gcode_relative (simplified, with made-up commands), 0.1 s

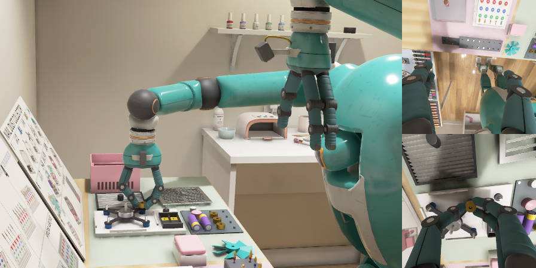R 554 -184 42, 0 -1 -100, -99 10 0, 11, tips 0 -14 144, 12 14 145, -12 14 146. L 383 302 319, 0 0 -100, 0 -100 0, 126, tips 0 75 145, 12 -74 147, -12 -74 147. Base. Camera 746 1070 481, -25 -95 -21, -97 25 4

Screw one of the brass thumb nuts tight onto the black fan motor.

T1 G91 G1 X-0.4 Y-0.3 Z-0.4 A0.3 B0.0 C-11.2 S0.0
T1 M100 (thumb) 0.0 2.1 -0.6
T1 M100 (index) 0.0 -1.2 -0.6
T1 M100 (middle) 0.0 -1.6 -0.5
